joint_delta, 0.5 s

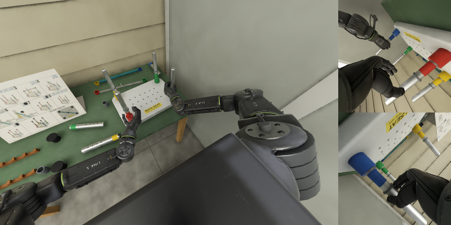R joints 43 55 -81 100 -45 -61 23, 588 -324 153, 69 -72 0, 72 69 -8, 20, tips 12 22 104, 16 55 106, 4 54 106, -10 54 102, -23 49 92. L joints 48 30 -97 110 -53 -59 11, 498 -17 175, 99 13 4, -13 99 2, 42, tips 13 -12 104, 18 -67 105, 4 -67 105, -10 -67 102, -23 -68 92. Torso joints 652. Base. Camera 117 -37 651, 49 -28 -82, -49 -87 0

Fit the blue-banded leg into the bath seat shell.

R500501501500499501503514t500491499i500509499m500509499r500509500l499513500 L500500500498499501501501t500500500i500500500m500500500r500500500l500500500 B500500500
